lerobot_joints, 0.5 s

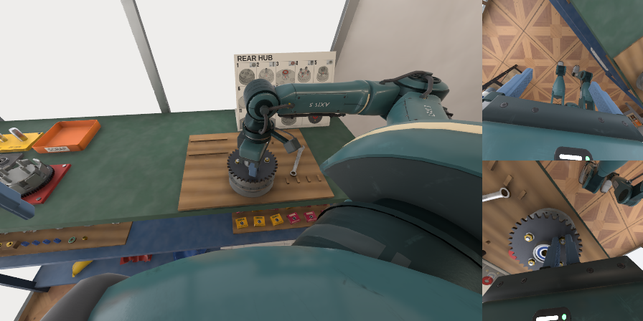R joints 72 74 -75 133 -95 92 28, 326 -278 112, 0 0 -100, -50 86 0, 12. L joints 104 48 -81 116 -72 103 -109, 377 177 261, 0 0 -100, 0 -100 0, 110. Torso joints 414. Base. Head -38 47. Camera 92 -49 492, 54 -42 -73, -61 -79 0
{"right_j1.pos": 72.1, "right_j2.pos": 74.3, "right_j3.pos": -74.8, "right_j4.pos": 133.0, "right_j5.pos": -95.0, "right_j6.pos": 91.6, "right_j7.pos": 27.8, "right_grip.pos": 11, "left_j1.pos": 104.4, "left_j2.pos": 48.0, "left_j3.pos": -81.3, "left_j4.pos": 116.3, "left_j5.pos": -72.4, "left_j6.pos": 102.8, "left_j7.pos": -108.9, "left_grip.pos": 100, "t1.pos": 413.6, "forward.pos": 0.0, "left.pos": 0.0, "turn_left.pos": 0.0, "pan.pos": -37.9, "tilt.pos": 46.6}

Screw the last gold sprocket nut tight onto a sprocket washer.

{"right_j1.pos": 75.1, "right_j2.pos": 74.4, "right_j3.pos": -77.1, "right_j4.pos": 133.0, "right_j5.pos": -94.0, "right_j6.pos": 91.4, "right_j7.pos": 88.8, "right_grip.pos": 0, "left_j1.pos": 104.8, "left_j2.pos": 47.8, "left_j3.pos": -81.1, "left_j4.pos": 115.9, "left_j5.pos": -72.0, "left_j6.pos": 103.2, "left_j7.pos": -108.9, "left_grip.pos": 100, "t1.pos": 409.5, "forward.pos": -0.2, "left.pos": 0.0, "turn_left.pos": 0.0, "pan.pos": -37.8, "tilt.pos": 46.6}
